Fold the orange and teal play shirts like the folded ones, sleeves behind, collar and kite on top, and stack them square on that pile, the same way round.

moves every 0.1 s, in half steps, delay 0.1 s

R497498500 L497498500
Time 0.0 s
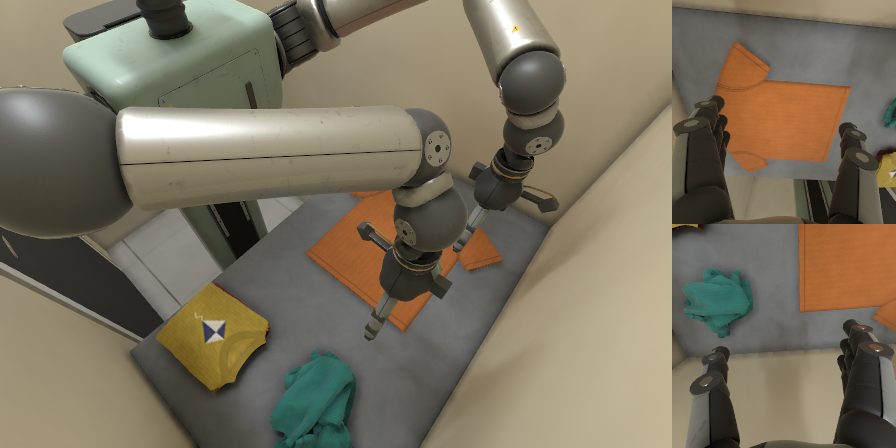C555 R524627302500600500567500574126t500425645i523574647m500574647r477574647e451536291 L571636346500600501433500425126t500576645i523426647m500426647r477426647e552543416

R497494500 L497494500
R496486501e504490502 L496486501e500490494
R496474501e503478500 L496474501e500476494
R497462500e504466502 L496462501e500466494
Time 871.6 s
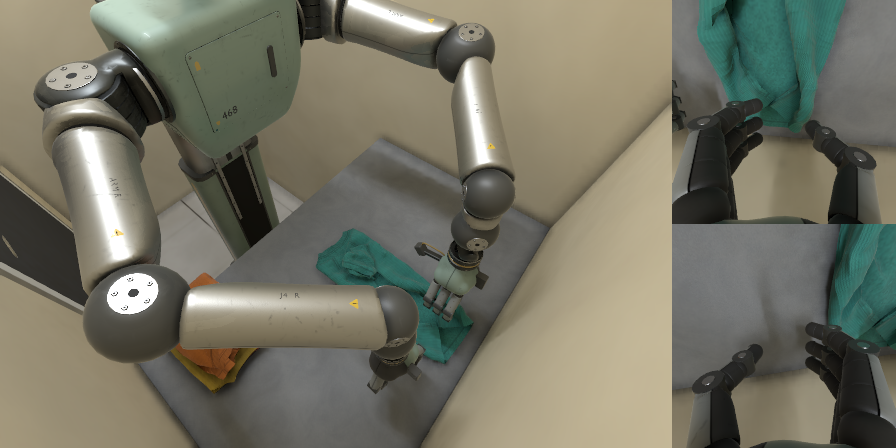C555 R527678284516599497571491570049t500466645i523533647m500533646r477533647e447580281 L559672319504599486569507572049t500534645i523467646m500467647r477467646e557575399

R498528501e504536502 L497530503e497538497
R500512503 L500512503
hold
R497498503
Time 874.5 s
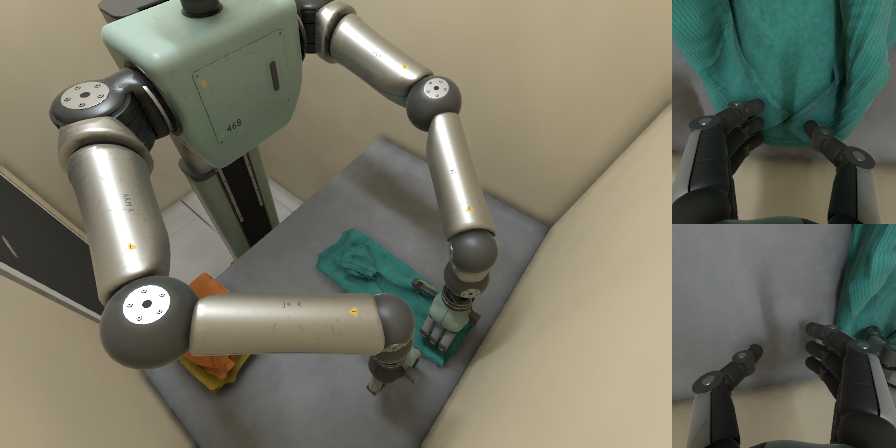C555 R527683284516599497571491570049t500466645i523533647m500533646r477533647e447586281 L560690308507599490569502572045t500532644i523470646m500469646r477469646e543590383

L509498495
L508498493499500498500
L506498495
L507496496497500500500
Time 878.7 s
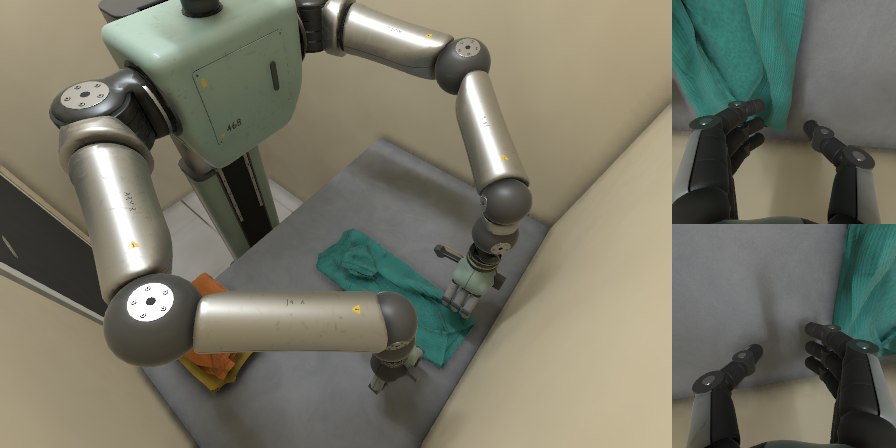C555 R529682285516599497570491570047t500467645i523531647m500532646r477531647e448586282 L572680322504599488569506572043t500531644i523471646m500470646r477470646e559582401

R543490516501498502500t500505500i500495500m500495500r500495500 L507506496500500503500t500499500i500500501m500501500r500500501
R547492518501498502500t500502499i500498499m500499500r500499499 L507506496501500504500t500494499i500502500m500502500r500502500
R547494518500498503500t500506499i500496499m500497500r500496499 L509506495t500498500i500502500m500501500r500502500
R547500518501498504500t500502500i500499500r500499500 L506506495501500502500t500496499m500503499
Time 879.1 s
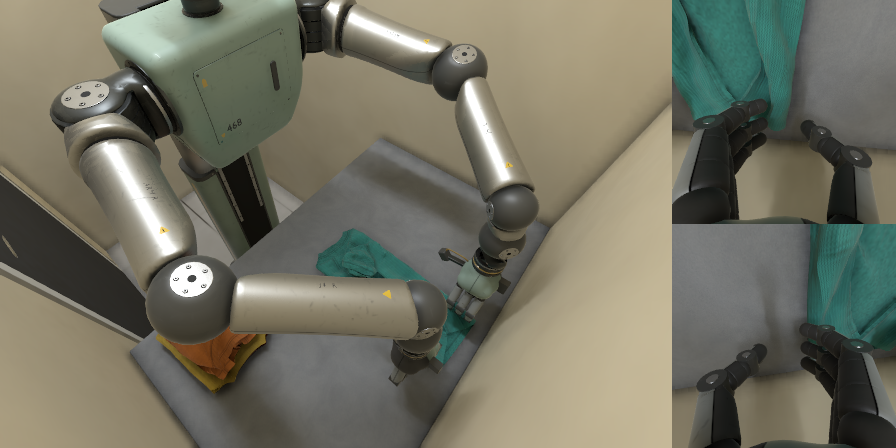C555 R539681288515599498569491572038t500471645i523526647m500527646r477527646e457586287 L574682321501599488569507572036t500528644i523473646m500474646r477473647e557584398

R544504515t500504500i500498500r500498500 L507506496501500502500t500501501i500501500m500501500r500501500
R537508513500500503500t500500501i500501500r500500501 L507506496501500502500t500497500i500501500m500502500r500502500
R530508511500500503500 L506504498501500502500t500501501m500499501r500501500
R518504508i500501500
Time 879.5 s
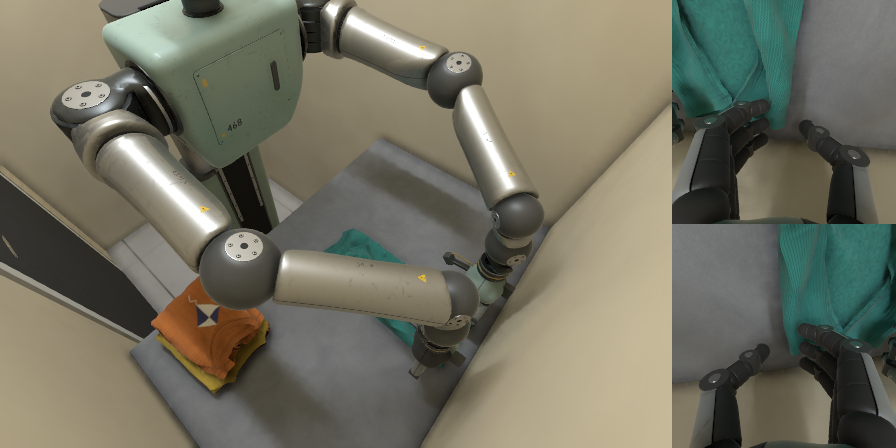C555 R548682291511599499569493572033t500474645i523525646m500525646r477525647e468587297 L576683319500599489569508572033t500526644i523474646m500476646r477475646e554585394

R503500503500500500500t500499500
hold
L496498501
hold
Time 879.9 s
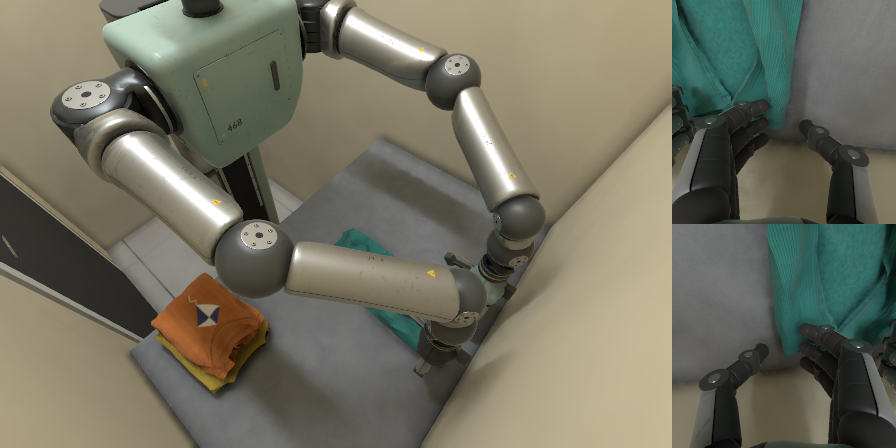C555 R550683291511599499569493572034t500473645i523525646m500525646r477526647e472588301 L576683319500599490569508572035t500527645i523475646m500475647r477475646e553586393

R498498501
R498504501 L498504501
R501514502 L496516501502500499500
R503522500498500501500 L494524500
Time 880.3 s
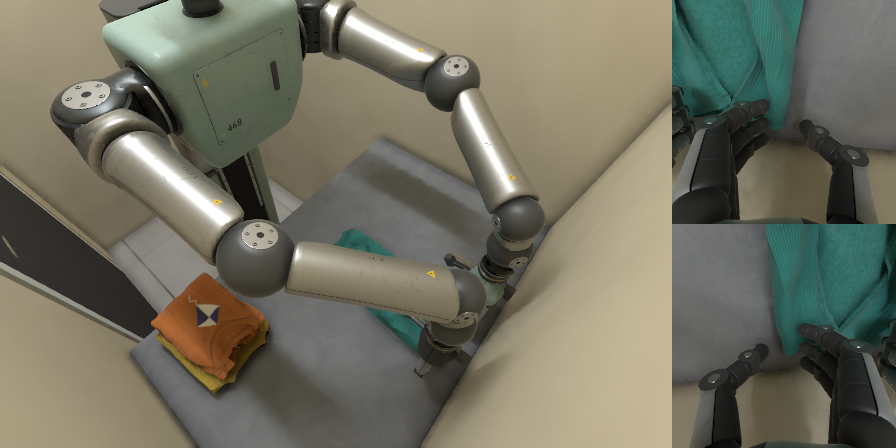C555 R550684291511599499569493572035t500473645i523525646m500525646r477526647e472588301 L576685319500599490569508572035t500527645i523475646m500475647r477475646e553586393

R501524502 L496526498502500499500
R498518501 L494520500
R498508501 L496508501
hold
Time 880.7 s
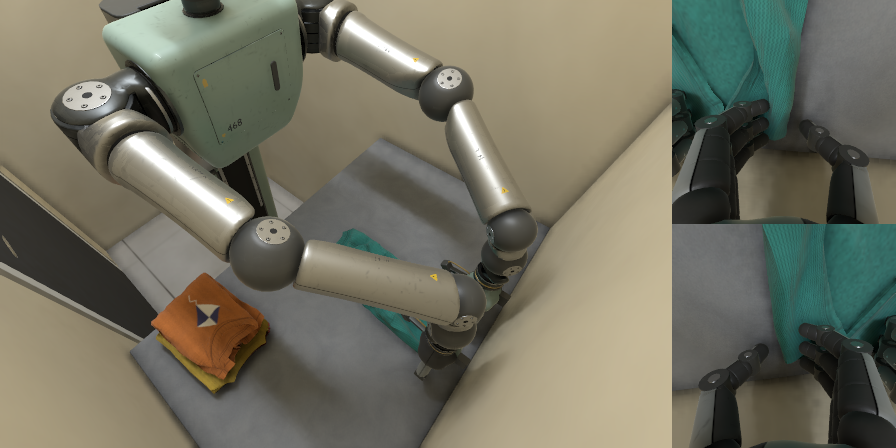C555 R551689291510599499569494572035t500473645i523525646m500525646r477526647e474592305 L576690318500600491569506572035t500527645i523475646m500475647r477475646e550590390

hold
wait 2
R496498501
R493498501
hold
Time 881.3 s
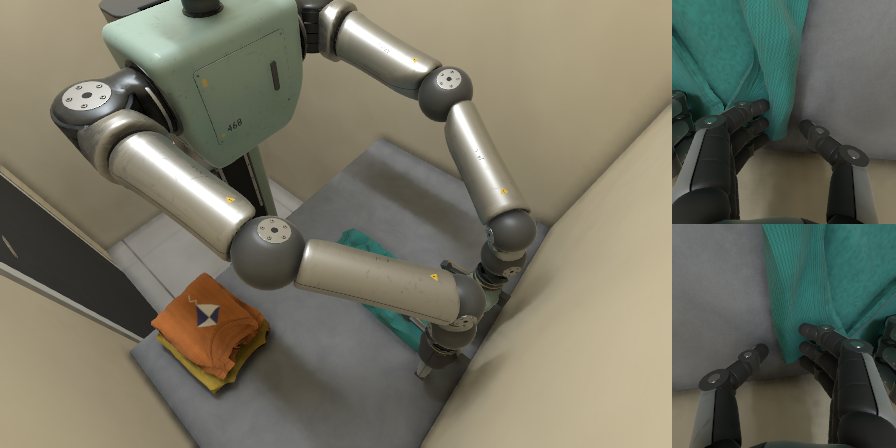C555 R551689291510599498569494572035t500473645i523525646m500525646r477526647e475592305 L576690318500600491569506572035t500527645i523475646m500475647r477475646e550590390

hold
R497498503
hold
hold
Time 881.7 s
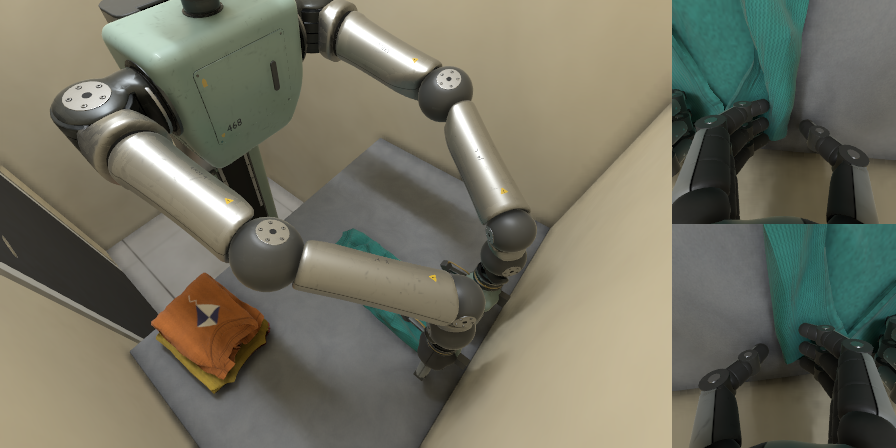C555 R551689291510599498569494572035t500473645i523525646m500525646r477526647e474592305 L576690318500600491569506572035t500527645i523475646m500475647r477475646e550590390

R497500503 L498500504
R497504503 L497504503
R494506502 L497506503
R494506502 L497506503
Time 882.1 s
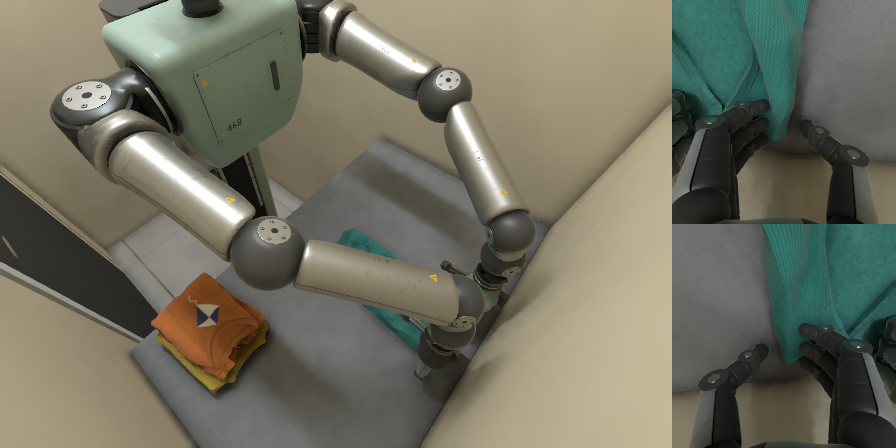C555 R551689291510599498569494572035t500473645i523525646m500525646r477526647e475592305 L576691318500600491569506572035t500527645i523475646m500475647r477475646e550590390

R496506501 L497506503
L497506503
Ri500501501 L498506504i500499501
Rm500501501
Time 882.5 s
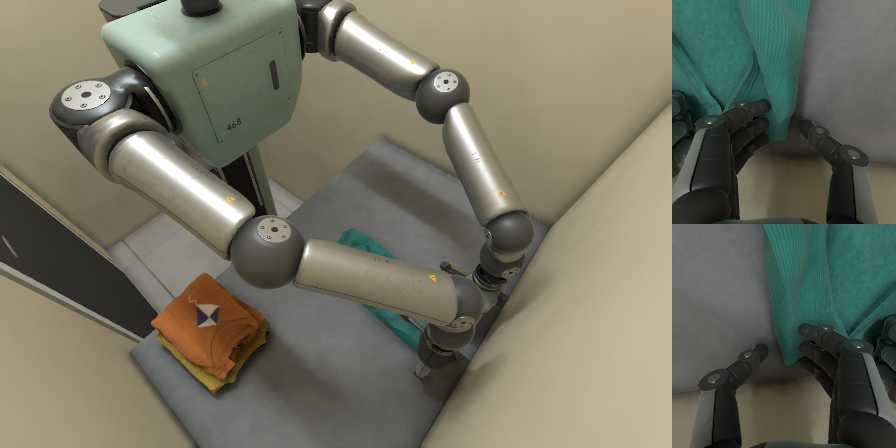C555 R551690291511599499569493572034t500473645i523525646m500525646r477526647e475593306 L576691318500600491569507572034t500527645i523475646m500475647r477475646e549591389

R496506501
hold
Ri500501502 Li500498501
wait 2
R494508502500500500500t500504500i500498501m500496500r500496500 Lt500497500i500502501m500504500r500503500
R497506503502500499500t500505500i500495500m500494500r500494500 L497506503500500500500t500495500i500504501m500505500r500505500
R497506503503500497500t500505500i500495500 L496506501498500501500m500505500
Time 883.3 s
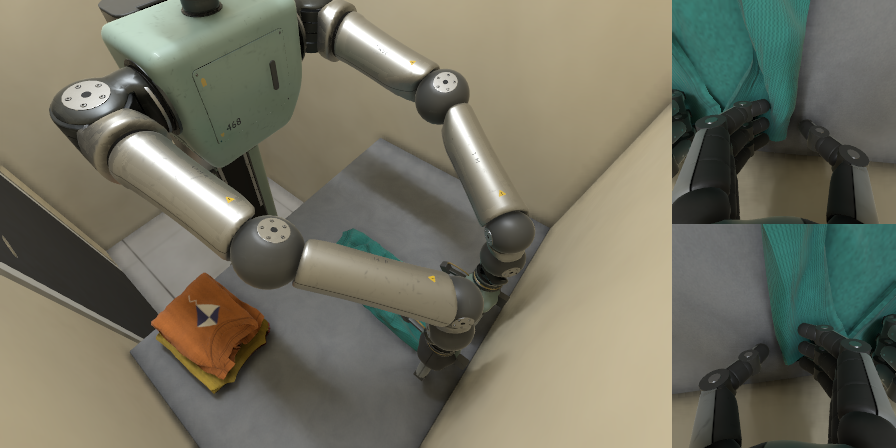C555 R551689291511599500569492572032t500474645i523524647m500524647r477524647e475593306 L576691318500600491569507572032t500526645i523476646m500476647r477476646e549591389

R496506501505500496500t500505500i500495500m500494500r500494500 L497506503497500503500t500495500i500505500m500506500r500505500
R495506504t500505500i500495500m500494500r500494500 L497506503t500495500i500505500m500506500r500505500
R498506507502500499500t500505500i500495500m500494500r500494500 Lt500495500i500505500m500506500r500505500
R500506506t500505500i500495500m500494500r500494500 L496506501500500500500t500495500i500505500m500506500r500505500
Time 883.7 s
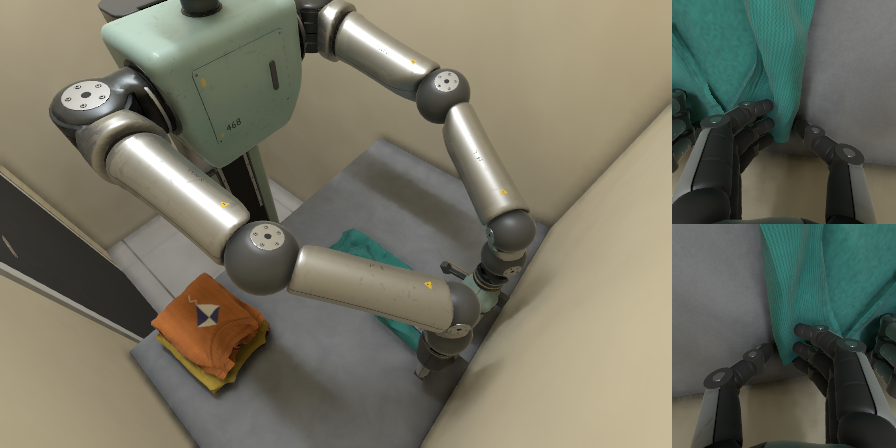C555 R551689291513599502569489572020t500479645i523519647m500517647r477517647e473593304 L575691317498599489569509572021t500521645i523480646m500482647r477482646e550591390

R498506504t500505500i500495500m500494499r500494499 Lt500495500i500505500m500506500r500505500
R498506504t500505500i500495500m500494499r500494499 L497504503t500495500i500505500m500506499r500505500
R498506504t500505500i500495500m500494500r500494500 L497506503t500495500m500506499r500505500
R498506504t500505500i500495500m500495500r500495500 Lt500495500i500505500m500506499r500505500
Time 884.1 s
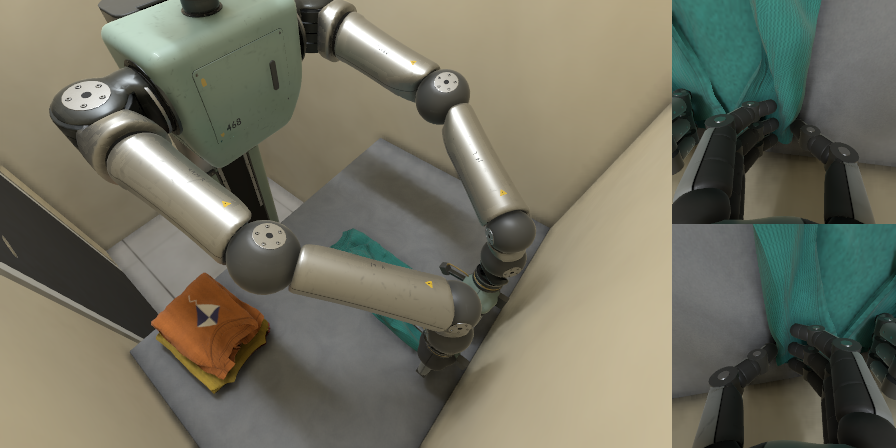C555 R552690292514599503569488572009t500484645i523516647m500511647r477510646e474593304 L574691317498599489569510572011t500516645i523483646m500487647r477487647e549591389

Rt500505500i500495500m500495500r500495500 L498506504t500495500m500505500r500505500
Rt500505500i500495500m500494500r500495500 L498506504t500495500i500499500m500505500r500505500
R496506501t500505500i500500501m500494500r500495500 Lt500495500i500499500m500505500r500505500
Rt500505500m500493499r500495500 Lt500495500m500506500r500506500
